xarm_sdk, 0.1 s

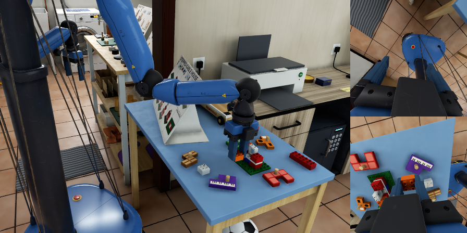R 199 -664 112, -1 0 -100, -88 48 0, 31. L 223 222 173, 0 0 -100, 0 -100 0, 94. Base. Camera -544 -950 631, 72 53 -45, 60 -80 3
right.set_servo_cartesian([199.0, -664.2, 111.6, 179.8, -0.3, -118.7])
right.set_gripper_position(279)
left.set_servo_cartesian([223.3, 221.6, 173.3, -180.0, 0.0, 0.0])
left.set_gripper_position(850)
base.move(0.0, 0.0, 0.0)

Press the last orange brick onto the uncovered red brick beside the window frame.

right.set_servo_cartesian([248.5, -677.2, 111.9, 179.8, -0.3, -117.5])
right.set_gripper_position(193)
left.set_servo_cartesian([223.2, 221.6, 173.3, -180.0, 0.0, 0.0])
base.move(-0.1, 0.1, 0.0)
